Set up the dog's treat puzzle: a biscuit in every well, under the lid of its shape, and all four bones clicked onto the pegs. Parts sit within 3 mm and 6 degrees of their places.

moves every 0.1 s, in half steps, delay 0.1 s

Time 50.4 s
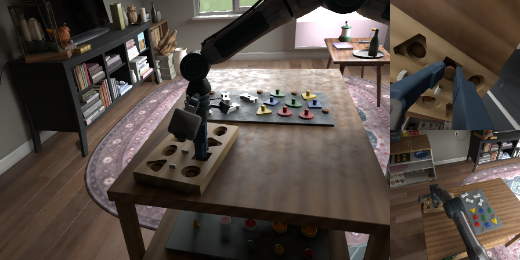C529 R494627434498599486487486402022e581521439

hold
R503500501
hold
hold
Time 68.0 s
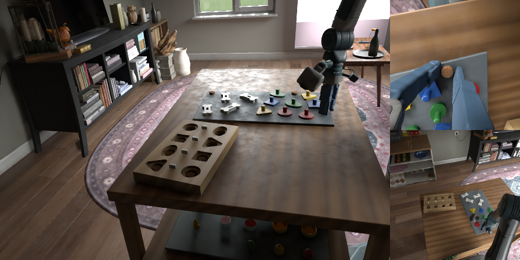C529 R605633500491599490432486428031e636481479

hold
hold
hold
hold
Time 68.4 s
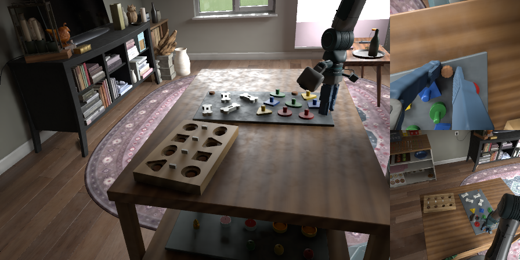C529 R605633500491599490432486428031e636481479

hold
hold
R502496499
hold
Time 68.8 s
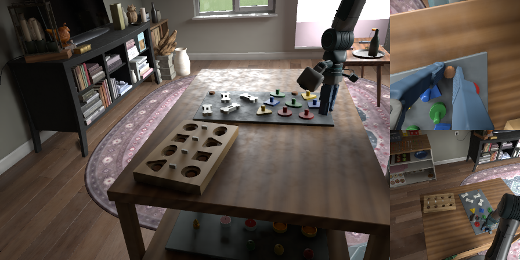C529 R605633500491599490432486428022e636481479

hold
R501498497
R501494497
R501474497
R497452495501498502500
R471444483501496502500
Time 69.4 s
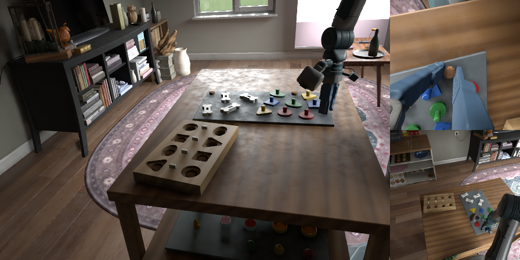C529 R605631500491599490432486428022e637480477

R441450469500494500500
R414468457499490498500
R404486451500486500500
R401498451498482501500
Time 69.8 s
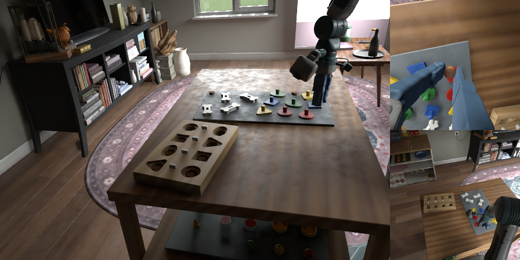C529 R594622495491599490435487425022e637476468

R400498449498482501500
R400498449498484501500
R400498449499484503500
R400498449499482503500
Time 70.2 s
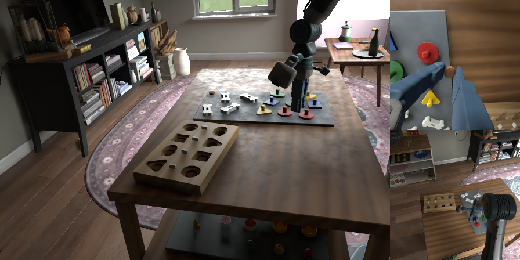C529 R573621485493599489444487418022e626480464

R398498450499482503500
R399498452498484501500
R399498452498484501500
R401498451499482503500
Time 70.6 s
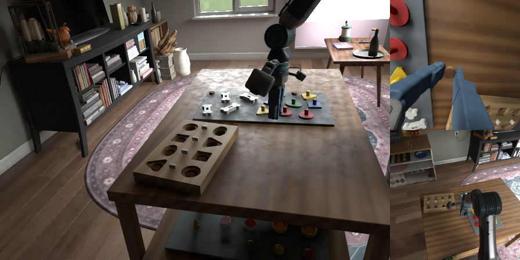C529 R552621475495599488455487412022e614486459

R400498449499482503500
R401498451499484503500
R399498452498484501500
R401498453498484501500
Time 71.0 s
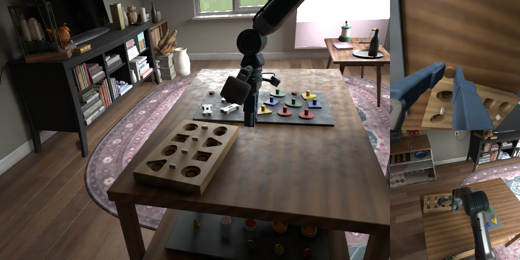C529 R531621465496599488466487407022e603494454

R402498452499484503500
R412500456499490503500
R422504461499494503500
R444512474
